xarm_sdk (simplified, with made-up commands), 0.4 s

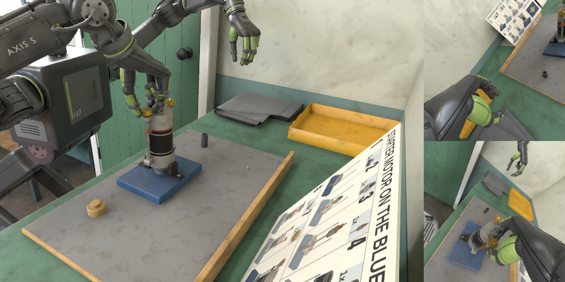R 409 -217 205, 1 0 -100, 39 92 0, 19, tips 15 32 124, 24 64 126, 6 68 125, -10 40 65, -22 39 59. L 528 210 240, 0 0 -100, -76 65 0, 33, tips 15 -23 125, 24 -70 125, 6 -71 125, -10 -40 66, -22 -39 59. Base. Camera 678 -728 427, -21 87 -46, 96 26 5
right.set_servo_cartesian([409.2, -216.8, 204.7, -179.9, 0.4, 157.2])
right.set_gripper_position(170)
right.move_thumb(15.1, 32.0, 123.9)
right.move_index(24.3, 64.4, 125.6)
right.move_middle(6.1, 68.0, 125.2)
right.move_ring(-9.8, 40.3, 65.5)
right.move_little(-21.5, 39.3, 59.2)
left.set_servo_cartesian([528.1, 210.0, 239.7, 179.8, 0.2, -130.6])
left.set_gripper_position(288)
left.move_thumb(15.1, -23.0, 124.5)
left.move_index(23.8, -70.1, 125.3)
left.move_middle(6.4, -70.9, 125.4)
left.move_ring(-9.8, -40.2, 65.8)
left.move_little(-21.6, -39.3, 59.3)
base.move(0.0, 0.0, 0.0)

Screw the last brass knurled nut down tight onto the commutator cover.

right.set_servo_cartesian([409.7, -215.6, 205.6, -180.1, 0.0, 112.5])
right.set_gripper_position(16)
right.move_thumb(16.2, 41.4, 120.8)
right.move_index(23.3, 56.6, 123.7)
right.move_middle(6.1, 62.5, 123.6)
right.move_ring(-9.8, 40.3, 60.3)
right.move_little(-20.5, 39.3, 56.2)
left.set_servo_cartesian([528.7, 210.3, 239.4, 179.8, 0.2, -130.6])
left.set_gripper_position(286)
left.move_thumb(15.2, -23.1, 124.5)
left.move_index(23.6, -70.4, 125.3)
left.move_middle(6.4, -71.2, 125.7)
left.move_ring(-9.8, -40.8, 64.9)
left.move_little(-21.2, -39.4, 58.5)
